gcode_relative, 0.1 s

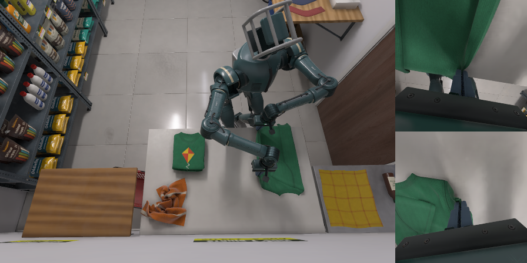R 535 -294 74, 12 -14 -98, -47 -88 6, 4. L 309 -126 35, -4 -6 -100, -46 -88 7, 3. Base. Camera 605 -670 1182, -36 17 -92, 47 88 -2

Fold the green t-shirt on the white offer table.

T1 G91 G1 X3.9 Y8.5 Z5.6 A-0.9 B0.3 C0.0 S5.3
T2 G91 G1 X1.4 Y2.8 Z2.0 A-0.8 B0.9 C0.0 S0.0
